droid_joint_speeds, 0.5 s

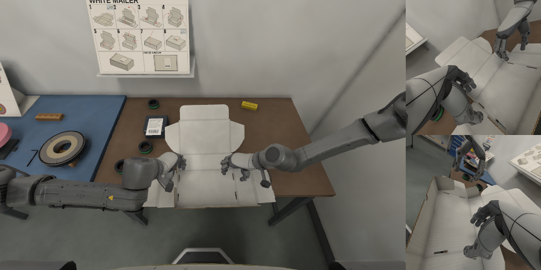R joints 71 54 -126 107 -40 -14 118, 457 -127 95, -3 6 -100, 49 87 4, 58, tips 13 14 134, 25 88 136, 7 88 135, -11 89 132. L joints 36 53 -85 132 2 -65 80, 439 102 140, -2 -8 -100, -92 40 -1, 59, tips 12 -13 134, 25 -88 135, 7 -89 135, -11 -89 131. Torso joints 888. Base. Head 0 52. Camera 131 2 780, 62 0 -78, 0 -100 0

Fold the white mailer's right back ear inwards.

[-0.04, 0.47, -0.05, 0.28, 0.36, -0.35, 0.43, 0.44, 0.000, 0.000, 0.000, 0.000, 0.000, 0.000, 0.000, 0.000, 0.000, 0.000, 0.000, 0.000, 0.49, -0.02, -0.35, -0.23, 0.42, 0.79, -0.88, 0.43, 0.000, 0.000, 0.000, 0.000, 0.000, 0.000, 0.000, 0.000, 0.000, 0.000, 0.000, 0.000, 0.000, 0.000, 0.000, 0.000, 0.00, 0.00]
